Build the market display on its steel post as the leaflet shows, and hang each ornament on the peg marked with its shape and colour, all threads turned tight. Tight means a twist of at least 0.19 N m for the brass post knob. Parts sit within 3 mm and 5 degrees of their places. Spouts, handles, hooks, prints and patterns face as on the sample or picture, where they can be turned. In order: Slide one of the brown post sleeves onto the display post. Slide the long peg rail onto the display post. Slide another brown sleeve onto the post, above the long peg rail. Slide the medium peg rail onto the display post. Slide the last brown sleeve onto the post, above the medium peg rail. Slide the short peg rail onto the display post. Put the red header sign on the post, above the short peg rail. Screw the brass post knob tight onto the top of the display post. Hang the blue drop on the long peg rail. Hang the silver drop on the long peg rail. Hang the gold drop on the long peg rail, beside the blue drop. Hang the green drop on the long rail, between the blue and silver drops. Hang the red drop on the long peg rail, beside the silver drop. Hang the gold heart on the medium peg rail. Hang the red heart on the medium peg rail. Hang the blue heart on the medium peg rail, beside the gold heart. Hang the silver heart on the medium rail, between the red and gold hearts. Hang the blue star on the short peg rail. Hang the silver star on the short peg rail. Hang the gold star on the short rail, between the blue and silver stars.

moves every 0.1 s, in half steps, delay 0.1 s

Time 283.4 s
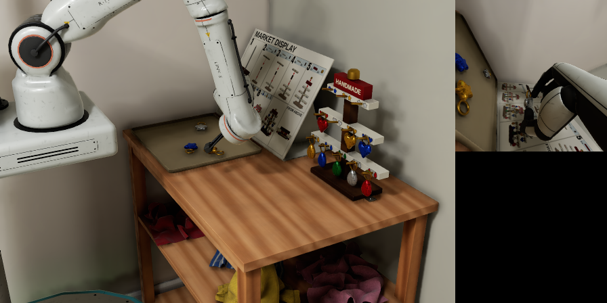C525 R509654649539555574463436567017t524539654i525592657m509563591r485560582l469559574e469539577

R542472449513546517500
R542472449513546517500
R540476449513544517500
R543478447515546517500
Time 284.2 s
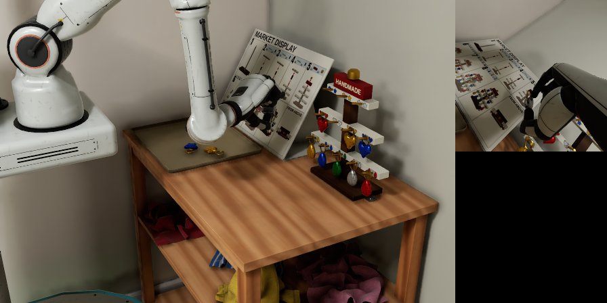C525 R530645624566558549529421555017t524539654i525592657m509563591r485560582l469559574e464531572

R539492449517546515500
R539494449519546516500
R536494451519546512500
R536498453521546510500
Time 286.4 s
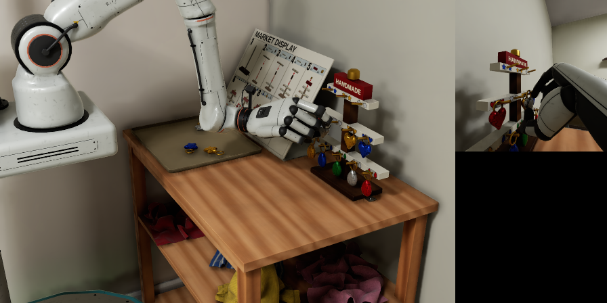C525 R558649593589545493530431434017t524539654i525592657m509563591r485560582l469559574e466546605

R506500504502500498500
R515504509504500496500
R521506512
R521508510
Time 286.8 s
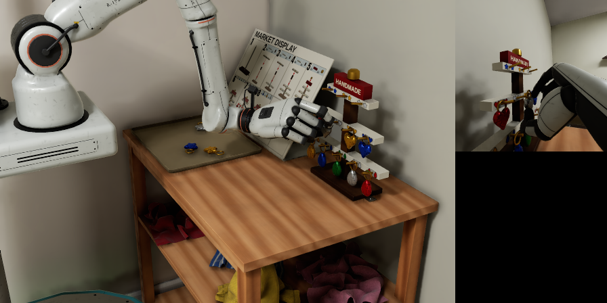C525 R561650595590544494529432433017t524539654i525592657m509563591r485560582l469559574e467548606

R515510507
R510514505
R504510502
hold
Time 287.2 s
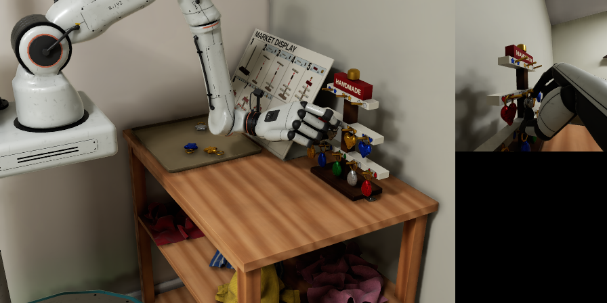C525 R564652596590544494529432433017t525540654i525592657m509563591r485560582l469559574e468551606

hold
Rt500502500
Rt500501500i500499500
Rt500499500i500501500
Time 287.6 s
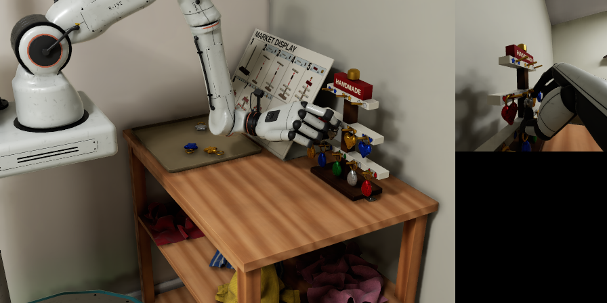C525 R564652596590544494529432433017t525540654i525593657m509563591r485560582l469559574e468551606

Rt500498500
Ri500502500
Rt499497500i499503500
Rt499494500i499507500m500499506r500499503l501498503
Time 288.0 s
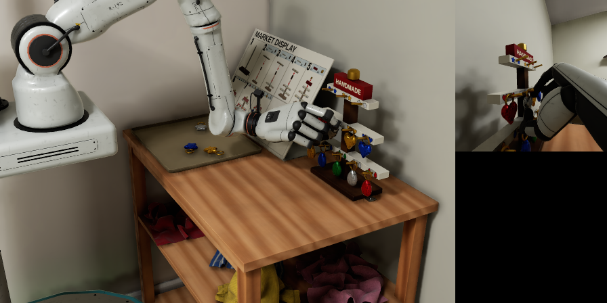C525 R564653596590544494529432433020t525538654i524595657m509563591r485560582l469559574e468551606

Rm500498510r500500505l501498505
Rm500498510r500499506l500499505
Rt499499500m500500507r500499503l500499503
Rm500500504r500500503l500500502
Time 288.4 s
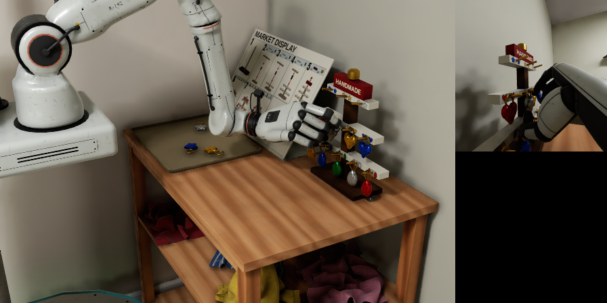C525 R564653596590544494529432433027t524532654i524601657m509561602r486559588l469557579e468551606

Rm500501503r500500503l501500502
R496498498r500500503l501500502
R486496495r500500503l501500502
R474494494l500500502
